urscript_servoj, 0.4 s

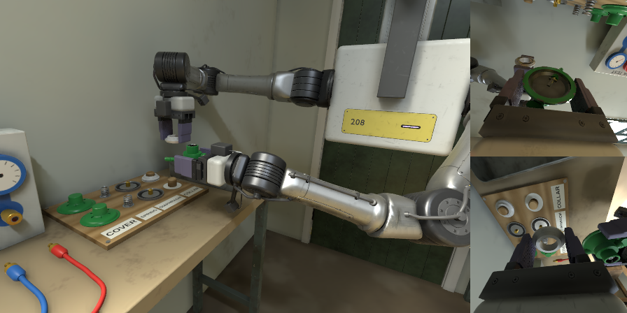R joints 105 85 -101 115 93 -93 27, 402 -468 172, 0 0 -100, -5 100 0, 53. L joints 46 -16 -61 70 89 -26 -53, 457 -354 140, 5 -100 0, 100 5 0, 78. Torso joints 255. Base. Camera 842 -6 294, -82 -51 -27, -53 84 4
servoj([1.8386, 1.4759, -1.7612, 2.0008, 1.6277, -1.6282, 0.4788]) # right
rq_move(111) # right
servoj([0.8001, -0.2794, -1.0601, 1.2301, 1.5558, -0.4468, -0.9180]) # left
rq_move(43) # left
set_torso([0.255])
set_base([0.000, 0.000, 0.0000])

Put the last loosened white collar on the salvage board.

servoj([1.6804, 1.5472, -1.8348, 1.9723, 1.5131, -1.4258, 0.3841]) # right
rq_move(139) # right
servoj([0.8000, -0.2800, -1.0590, 1.2292, 1.5572, -0.4467, -0.9202]) # left
rq_move(70) # left
set_base([0.000, 0.000, -0.0001])
